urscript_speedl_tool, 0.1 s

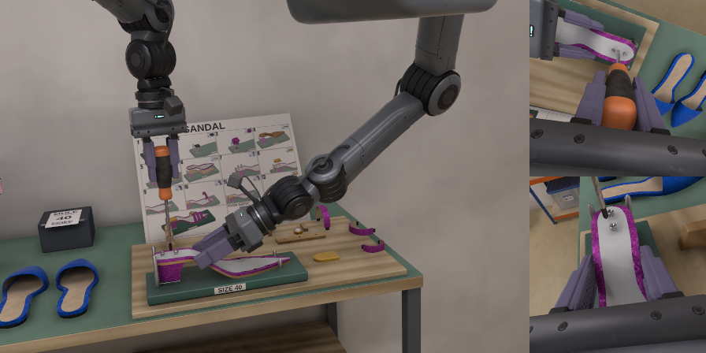R -152 426 1055, -88 45 -15, -17 0 99, 51. L -205 253 1041, 0 100 -1, -94 -1 -34, 30. Base. Camera 504, -2 25 97, 100 7 0

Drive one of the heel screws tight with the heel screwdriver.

speedl(in_tool([0.000, 0.000, 0.000, 0.00, 0.00, 0.00]), a=5) # right
rq_move(125) # right
speedl(in_tool([-0.011, -0.019, 0.001, 0.00, 0.00, 0.00]), a=5) # left
rq_move(195) # left
set_base([0.000, 0.000, 0.00])
